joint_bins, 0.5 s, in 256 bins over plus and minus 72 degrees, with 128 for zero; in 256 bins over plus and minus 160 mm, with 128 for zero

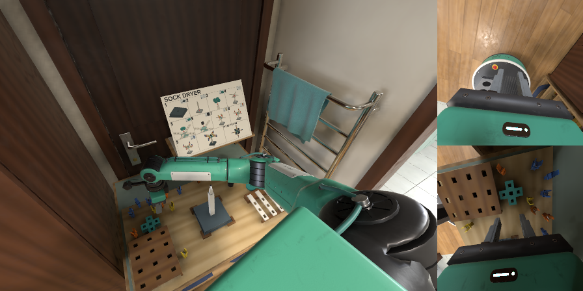R joints 49 27 -66 85 58 -82 -29, 602 -110 958, 2 15 -99, 98 -18 -1, 42. L joints -50 -4 27 99 -157 53 -123, 5 402 704, 0 0 -100, 100 3 0, 30. Torso joints 858. Base. Head -38 42. Camera 119 -52 1657, 59 -46 -66, -61 -79 0

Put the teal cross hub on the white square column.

129 113 120 107 119 128 127 98 128 128 128 128 128 128 128 69 128 128 128 128 128 128
